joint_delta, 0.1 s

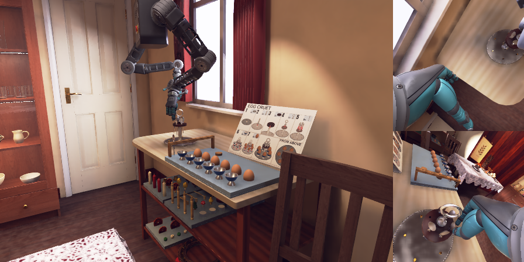R joints 44 3 -122 94 65 -94 -134, 103 -42 160, 0 0 -100, -43 -90 0, 0, tips 15 36 124, 16 58 125, 7 43 74, -10 40 66. L joints -39 19 -7 138 9 -104 12, 143 242 284, -70 11 -71, -71 5 70, 96, tips 15 12 123, 21 -106 124, 4 -106 125, -13 -107 122. Torso joints 715. Base. Camera -224 -1690 436, 27 94 -21, 96 -28 -1

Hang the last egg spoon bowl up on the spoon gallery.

R502502501500501500497501t500500500i500500500m500500500r500500500 L500500500500501500500500t500500500i500500500m500500500r500500500 B500500500
